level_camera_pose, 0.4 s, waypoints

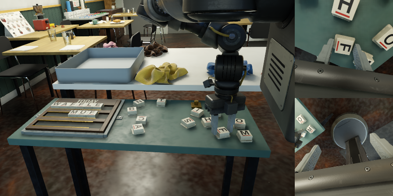R 493 106 511, 0 100 0, 87 0 -49, 110. L 223 414 626, 0 100 0, 98 0 20, 44. Base. Camera 437, -2 42 91, 100 5 0
R623527378500600500587500451110 L556603406500600500598500520044 B500500500

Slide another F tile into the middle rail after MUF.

L556603406500600500598500520001
